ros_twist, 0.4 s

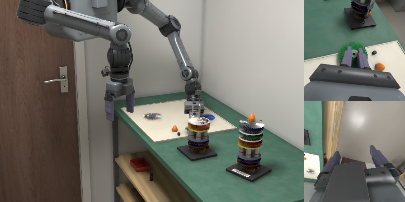R 464 -266 309, 0 0 -100, 0 -100 0, 94. L 386 343 50, 49 -60 -63, -78 -63 -1, 19. Base. Camera 1518 -1387 893, -59 73 -33, 78 63 0

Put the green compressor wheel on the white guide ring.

right_twist: {linear: {x: 0.000, y: 0.000, z: 0.000}, angular: {x: 0.00, y: 0.00, z: 0.00}}
right_gripper: {position: 0.094}
left_twist: {linear: {x: 0.006, y: -0.009, z: 0.112}, angular: {x: 0.02, y: 0.03, z: -0.06}}
left_gripper: {position: 0.000}
cmd_vel: {linear: {x: 0.000, y: 0.000}, angular: {z: 0.000}}
